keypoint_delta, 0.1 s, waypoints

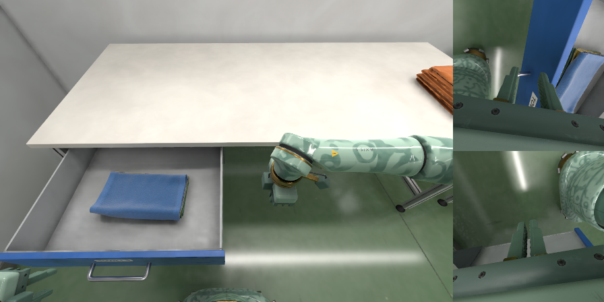R 134 507 231, 0 100 3, -1 3 -100, 7. L -425 546 30, 1 91 41, 2 -41 91, 32. Base. Head 0 52. Camera 1322, 0 79 62, 100 0 0

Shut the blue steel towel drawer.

R500500501500500503500500494 L543538477498474529499489537 B500500500 E499500
